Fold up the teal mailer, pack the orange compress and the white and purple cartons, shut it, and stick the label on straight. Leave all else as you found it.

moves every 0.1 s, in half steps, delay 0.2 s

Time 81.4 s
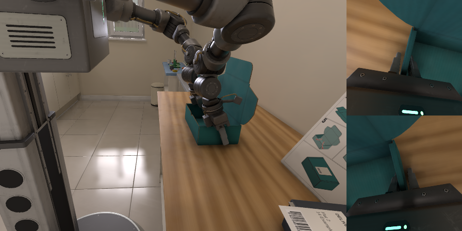C522 R552588404540592497512492401019e537487360 L545587464540590516516511402020e502490503

R510526502
R510512502
R510506502
hold
L502512506
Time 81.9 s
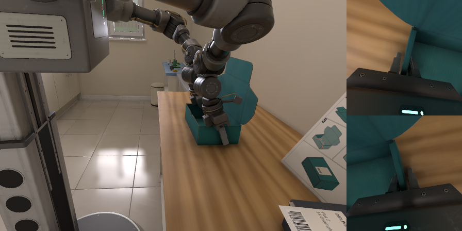C522 R552588404540592497512491401019e537487360 L545587464540590516516511402020e502490503

hold
hold
R505480506510498494510 L502484499489504494509
R502444509520494496514 L500452494479508492513
R495412504516496497500 L495420497483506493500
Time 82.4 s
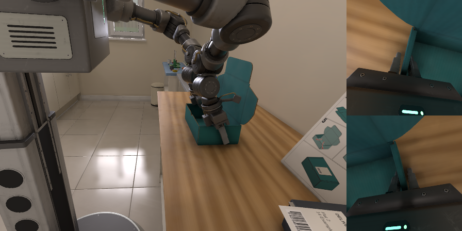C522 R553588404542591495510490401019e536487361 L545587464540590517517511402020e502490503

R485400492507502499519 L485406498492500497516
R480414459505518503500e510426475 L470414505496486501500
R478442423506534510504e511432461 L454434514492472507505
R476470396507548518500e514438440 L439462527489454512500e494456505
R474486382509554519505e515454420 L424482535485440516505
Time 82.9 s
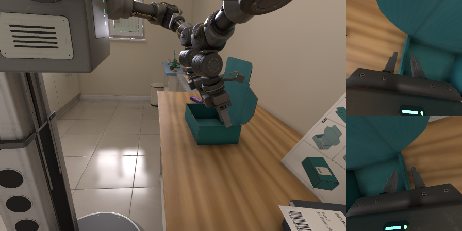C522 R550566400541591505505503400042e542468349 L540567464542591506520498402041e495475513

R470492375510558521500e517476398 L415492537483432517500
R470494375511558522504e512488380 L412494537483432517504e479466521
R472494376511558522500 L412494537483434520500e470464526
R470494375510558523505 L412492537483434520505e456476538
R469492379508558522500 L414492535482434519500e446490542
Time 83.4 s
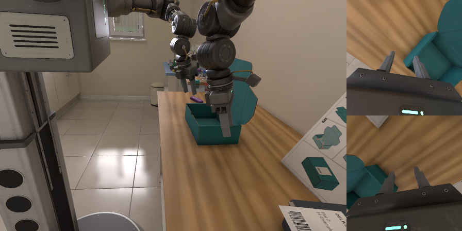C522 R544562372527596497461508408051e545461328 L522562472527596511564491424050e491468517

R470492380510558521504 L414492535483432517505
R470492380510558521500 L413492534482432519500
R472492389510554521500 L420492530483438517500
R482494431506534513500 L449494518491462511500
R492498475 L481498506497486505500
